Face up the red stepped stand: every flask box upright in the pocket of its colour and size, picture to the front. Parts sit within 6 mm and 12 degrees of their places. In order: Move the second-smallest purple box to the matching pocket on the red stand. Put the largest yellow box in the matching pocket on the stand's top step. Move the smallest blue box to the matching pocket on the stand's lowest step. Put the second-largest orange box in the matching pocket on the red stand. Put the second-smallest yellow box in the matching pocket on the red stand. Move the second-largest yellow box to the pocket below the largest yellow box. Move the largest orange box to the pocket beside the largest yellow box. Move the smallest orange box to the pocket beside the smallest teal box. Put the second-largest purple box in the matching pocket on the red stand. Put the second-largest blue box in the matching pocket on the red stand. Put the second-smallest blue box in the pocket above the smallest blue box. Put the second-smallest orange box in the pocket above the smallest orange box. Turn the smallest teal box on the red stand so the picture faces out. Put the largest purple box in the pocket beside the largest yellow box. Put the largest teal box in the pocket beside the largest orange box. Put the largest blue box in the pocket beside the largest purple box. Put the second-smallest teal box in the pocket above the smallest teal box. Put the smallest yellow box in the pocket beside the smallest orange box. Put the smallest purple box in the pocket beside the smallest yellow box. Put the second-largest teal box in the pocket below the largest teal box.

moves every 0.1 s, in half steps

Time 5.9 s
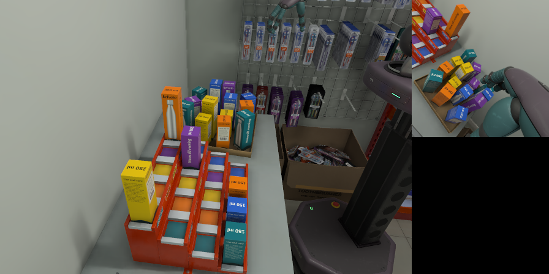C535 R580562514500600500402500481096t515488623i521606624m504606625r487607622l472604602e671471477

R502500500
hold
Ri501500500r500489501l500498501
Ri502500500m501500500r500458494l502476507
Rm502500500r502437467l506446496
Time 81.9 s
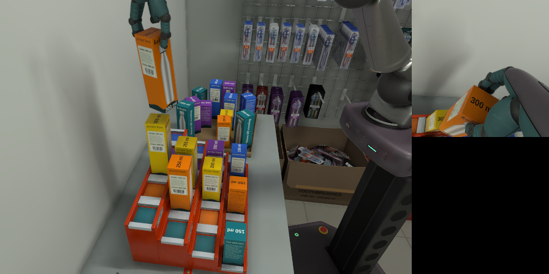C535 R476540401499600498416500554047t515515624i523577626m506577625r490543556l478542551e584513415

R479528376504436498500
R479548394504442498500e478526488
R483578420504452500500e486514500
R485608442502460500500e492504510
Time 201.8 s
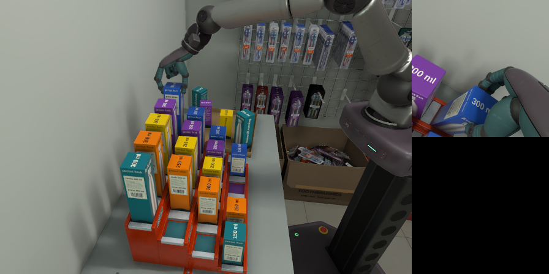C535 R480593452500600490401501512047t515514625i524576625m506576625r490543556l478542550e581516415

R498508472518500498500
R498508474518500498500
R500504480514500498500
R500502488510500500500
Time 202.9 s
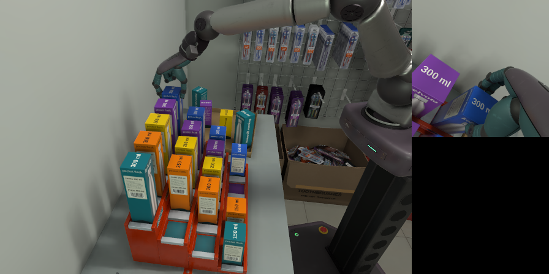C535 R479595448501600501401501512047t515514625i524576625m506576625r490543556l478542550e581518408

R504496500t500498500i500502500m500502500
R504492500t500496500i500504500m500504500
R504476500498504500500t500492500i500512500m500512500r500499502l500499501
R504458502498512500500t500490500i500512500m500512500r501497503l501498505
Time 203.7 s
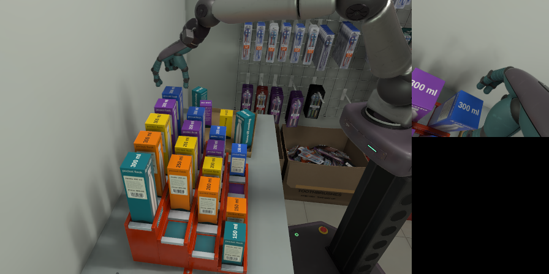C535 R480585450501600498404502527072t515503625i524590626m506590626r490540562l479539556e583517405

R515488574492554500500r500500502l500500502e478528488
R517504588492560502500r500500502l500500502e470536492
R521520602492564502500r500500502e462544498
R523530612492566504500r500500502e458548508
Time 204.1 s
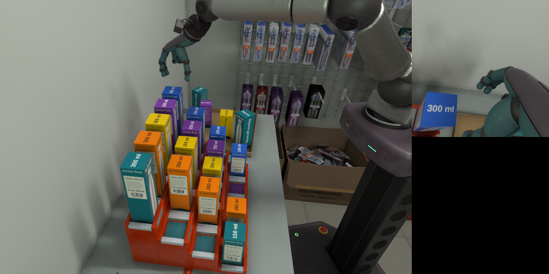C535 R482585463499600493418503557072t515503625i524590626m506590626r490540565l478539559e579522404

R525540620492568504500e452554516
R527548624490570506500e448560524
R529556626492572506500
R531560628492572508500
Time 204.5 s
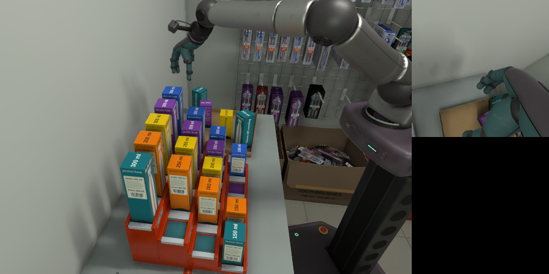C535 R486592483493599489447505584072t515503625i524590626m506590626r490540566l478539560e571531407

R531564628494570508500
R531566628496570510500
R531568626496570510500
R533572622496572510500e455590568
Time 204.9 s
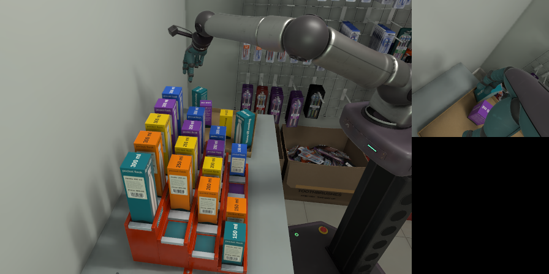C535 R490603505484598491484507599072t515503625i524590626m506590626r490540566l478539560e563543416

R533574620498570510500e461592574
R533578618500568510500e467594582
R531580616500564510500e477590590
R531582612500560510500e485586598
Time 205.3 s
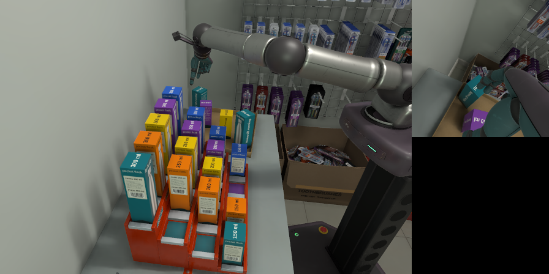C535 R494616525476597497523508597072t515503625i524590626m506590626r490540566l478539560e557558429

R529578602500554508500e495580598
R527572590502546508500
R521560572502538506500
R518546554502530504500
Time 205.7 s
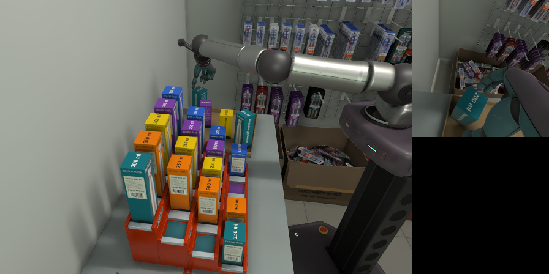C535 R498629542472596505549510586072t515503625i524590626m506590626r490540566l478539560e557570444

R512526532
R508512514500508502500
R504502502
hold
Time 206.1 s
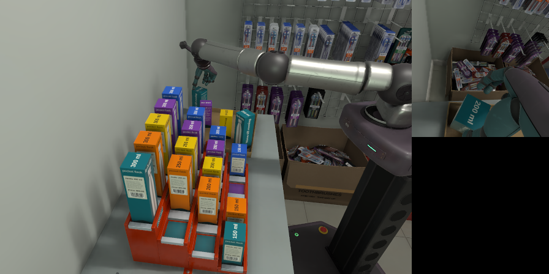C535 R500633546472596507556510582072t515503625i524590626m506590626r490540566l478539560e558573450

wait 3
R502496496
hold
hold
R502496498
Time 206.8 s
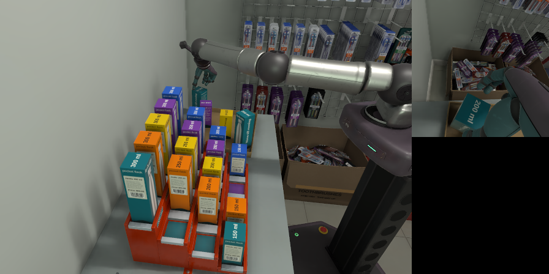C535 R499632546472596507556510582072t515503625i524590626m506590626r490540566l478539560e558573450

hold
hold
R502514498t500504500i500497500m500495500
R502532498
R502548498t500504500i500497500m500495500
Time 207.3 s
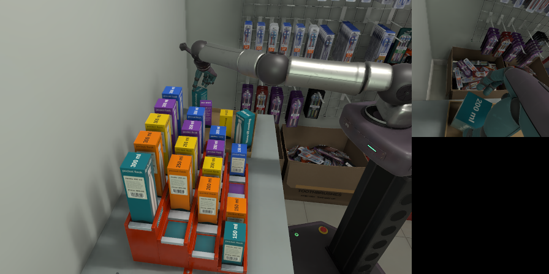C535 R499636546472596507556510582065t515506625i524588626m506586626r490540566l478539560e558574450

R502550498t500504500i500496500m500495500
R502540498m500495500
R502524498t500503500i500496500m500495500
R504510498t500504500i500496500m500495500
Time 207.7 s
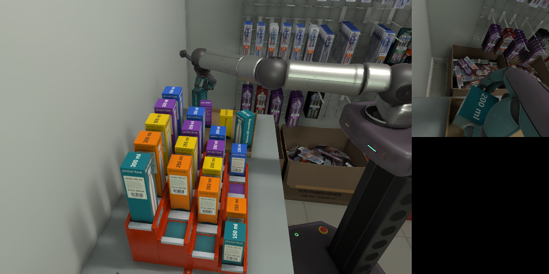C535 R499642546472596507556510582056t515510625i524583626m506580626r490540566l478539560e558578450

Ri500496500m500494500
Rt500504500i500495500m500500499
Rt500499500i500495500
Ri500495500
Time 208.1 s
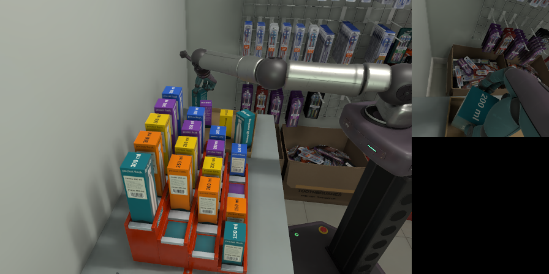C535 R499642545472596507556510582052t515511625i524578626m506579625r490540566l478539560e558578450

R502496500t500504500i500498500m500498500
R502490500t501513498i499496499m500494499r500501498l501500498
R502478498t501520497i499493498m500491498r500500497l501500497
R502456498t501519497i499491498m500491498r500500497
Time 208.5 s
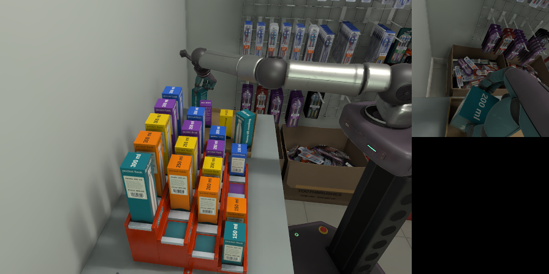C535 R499641546472596507556510582048t515515624i524578625m506578625r490540563l479539558e558577450

R502434498t501519497i499488498m500489498r500500497l501500497
R502414498r500500497e500466494
R502404498i499489499r500500497l501500498e500462498
R502404498r500500497l500500498e502460500
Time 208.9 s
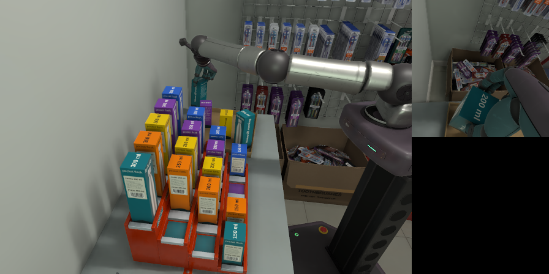C535 R499627545472596507556510582047t515514624i524577625m506577625r490540560l480539555e557572449

R502412498
R504430500r500501498l500501498
R504452498
R504472498
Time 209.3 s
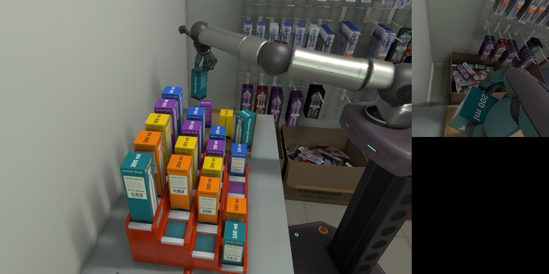C535 R499617546472596507556510582047t515514624i524577626m506577625r491541558l479540553e558566449

R502486498t502519497r499501499l500501499
hold
hold
Rr500501499l500501499
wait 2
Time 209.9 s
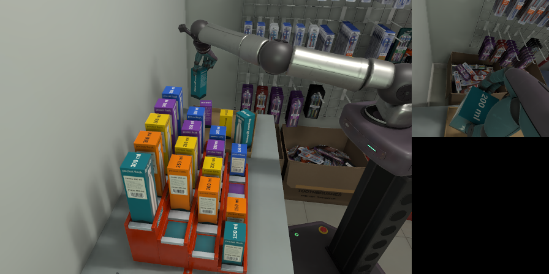C535 R499616546472596507556510582047t515514624i524577626m506577625r490542556l478542551e558565450

hold
R504498498
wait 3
R506478494500492500500
R508456488500484500500
R508430472500470500500
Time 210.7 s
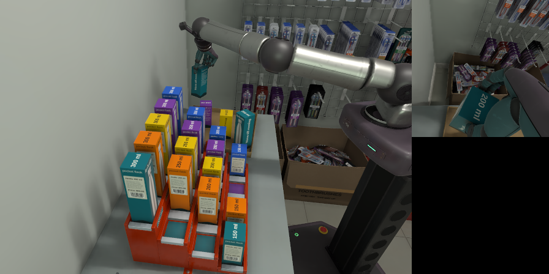C535 R500612545472596506552510585047t515514624i524577626m506577625r490542556l478542551e558563448

R510416452500460498500
R513406428500452498500
R515406408500444498500e519404398
R515412392500438498500e533398392
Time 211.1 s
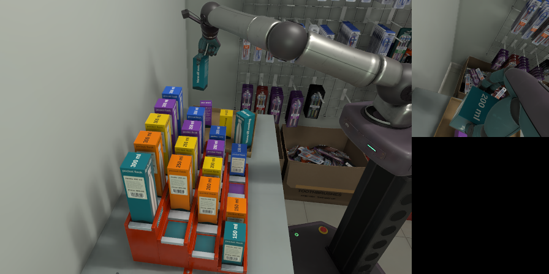C535 R501598533472596497526510596047t515514624i524577626m506577625r490542556l478542551e560549434

R517422380500434498500e545396394
R517432372500432496500
R515442368500430496500
R513448366502428496500
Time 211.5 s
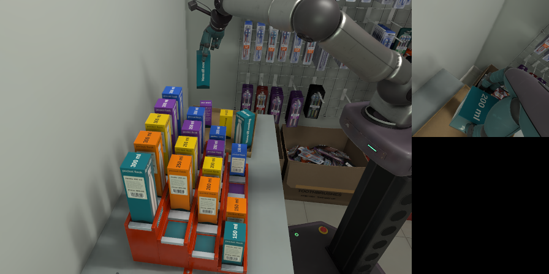C535 R504586511476596487487510599047t515514624i524577626m506577625r490542556l478542551e569531418

R513452364502428496500
R513454362502426496500e592408453
R513456362500428496500e594416465
R513458362500428498500e594424475
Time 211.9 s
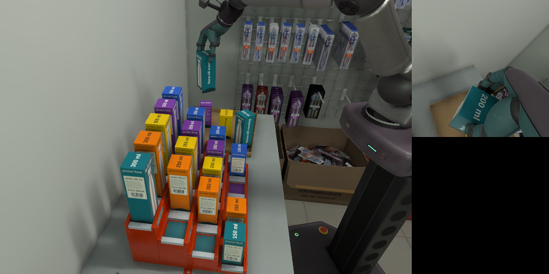C535 R506579488485597480448509585047t515514624i524577626m506577625r490542556l478542551e584515409

R513462360500428498500e592432485
R513464360502428498500e590438491
R511468358502426498500e584446499
R511472358502428498500e576454505
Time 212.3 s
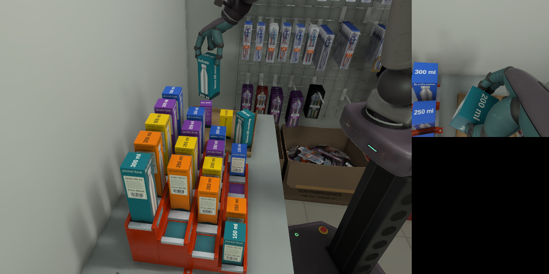C535 R508574464495597478418509556047t515514624i524577626m506577625r490542556l478542551e599504406

R511480356502428498500e568464507
R511486356502428498500e558470509
R511490356502428500500e546478508
R509492356500428500500e534484508
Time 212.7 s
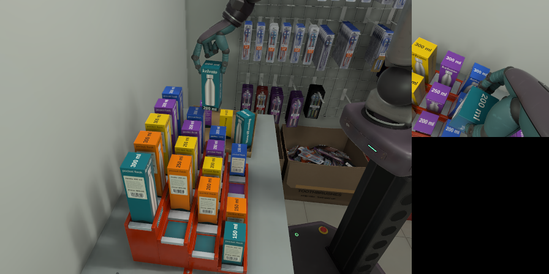C535 R510572440505598480402509518047t515514624i524577626m506577625r490542556l478542551e610498408

R509496354500428500500e524490504
R509498354502428500500e512494500
R509500354502428502500e504498496
R507502354502428502500e494504492
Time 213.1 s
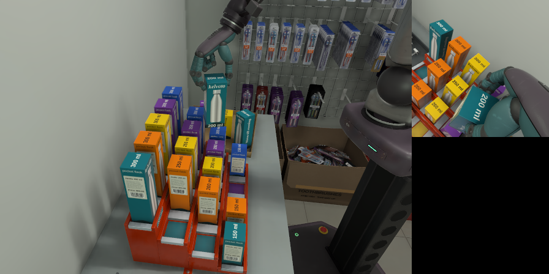C535 R512572415513598485403509477047t515514624i524577626m507577625r490542556l478542551e613497408

R505504354500428502500e482512486
R503508354500428502500
R501512356502428502500
R499522356502428502500
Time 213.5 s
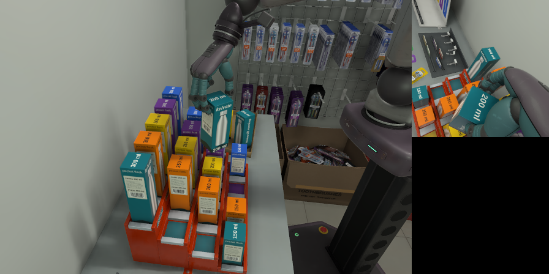C535 R512573391517598493421509439047t515514624i524577626m507577625r490542556l478542551e610499405

R495534360500430502500
R493552368500432502500
R489568378500434502500e426560459
R489588394500438502500e424568459
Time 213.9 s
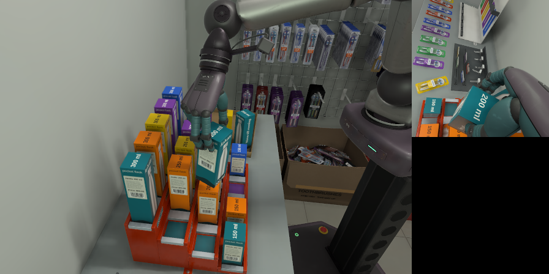C535 R511583369517599501451509413047t515514624i524577626m507577625r490542556l478542551e600506400

R489606412500442502500e422574461
R491622436498450502500e426576469
R490630458498458502500
R492632478498468502500
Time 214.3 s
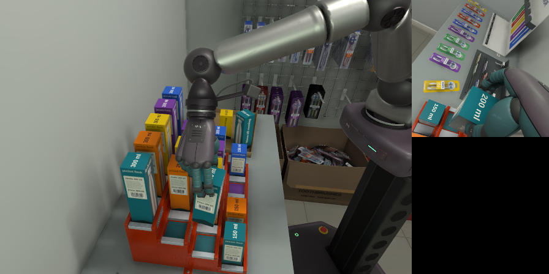C535 R509603357516599505477509403047t515514624i524577626m507577625r490542556l478542551e587519394

R494626494498474502500
R498610504498482502500
R500588510500488500500
R500554508
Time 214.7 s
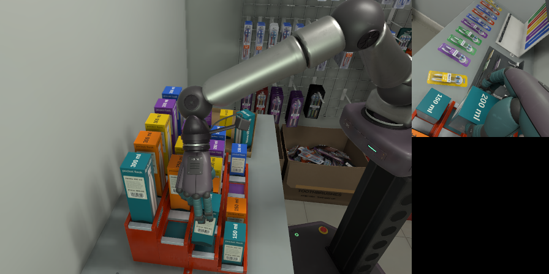C535 R508621357515599507488508401047t515514624i524577626m507577625r490542556l478542551e579528393

hold
hold
R502498502498500502500
hold
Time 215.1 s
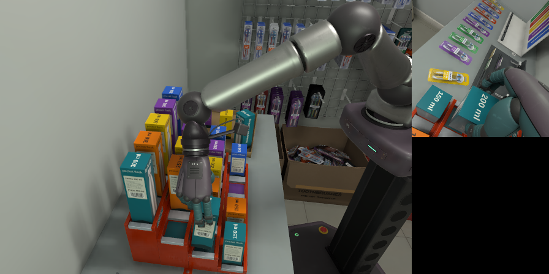C535 R508623358514599506488508401047t515514624i524577626m507577625r490542556l478542551e578530393

hold
Rt500519497i500490498m499490497r500501499
R502498504500498500500
R504502504
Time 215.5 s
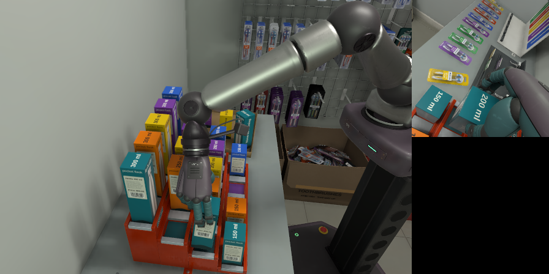C535 R508623358514599506489508401047t515514624i524576625m506577625r490543556l478542551e578530393

R504506504e498510492
R504510502500498500500
R508510502
R512508502
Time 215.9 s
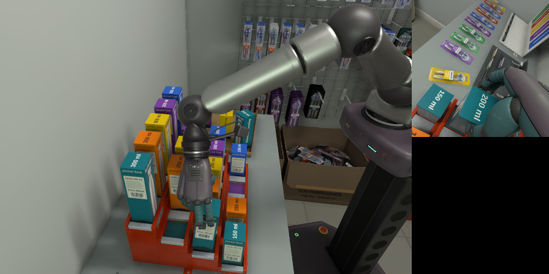C535 R508625358514599507490508401047t514514624i524576625m506577625r490543556l478542551e578531392

R512506502500500498500
R506506502500500494500
R494510502498500490500
R484512504498500486500
